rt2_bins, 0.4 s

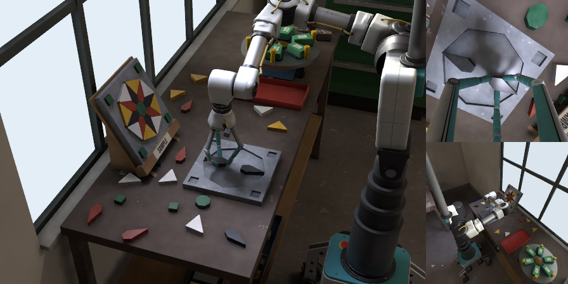R 523 124 838, 0 0 -100, 100 0 0, 32, tips 0 -22 199, 20 11 199, -20 11 199. Base. Camera 90 1424 1974, 26 -75 -61, -94 -33 -1

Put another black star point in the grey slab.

0 128 128 123 128 128 128 230 128 128 128 128 128 128 128 128 128 128 128 128
